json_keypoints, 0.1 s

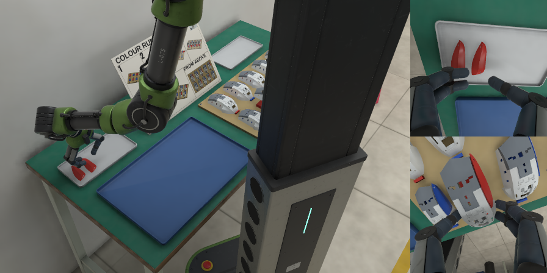R 376 -236 71, 1 0 -100, 16 -99 0, 54, tips 0 -36 145, 12 36 147, -12 35 146. L 363 470 43, 2 -4 -100, 43 -90 4, 30, tips 0 24 129, 12 -23 130, -12 -23 130. Base. Camera -625 463 1050, 66 -27 -70, -38 -92 0
{"right": {"points": [374.7, -236.4, 191.2, 370.6, -199.2, 71.2, 382.1, -272.6, 71.1], "thumb": [0.0, -35.7, 144.9], "index": [11.5, 36.0, 146.7], "middle": [-11.5, 35.3, 146.5]}, "left": {"points": [361.7, 474.6, 162.5, 374.3, 447.6, 43.5, 352.7, 492.9, 41.5], "thumb": [0.0, 24.1, 129.1], "index": [11.5, -23.1, 130.3], "middle": [-11.5, -23.4, 130.5]}, "base": [0.0, 0.0, 0.000]}

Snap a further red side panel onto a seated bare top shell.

{"right": {"points": [375.0, -237.3, 181.5, 372.3, -206.9, 61.7, 381.5, -265.8, 61.4], "thumb": [0.0, -8.6, 137.8], "index": [11.5, 13.0, 141.7], "middle": [-11.5, 13.5, 141.5]}, "left": {"points": [361.6, 474.3, 146.8, 372.1, 451.7, 27.7, 354.7, 488.1, 26.1], "thumb": [0.0, 19.2, 129.1], "index": [11.5, -18.2, 130.3], "middle": [-11.5, -18.5, 130.5]}}
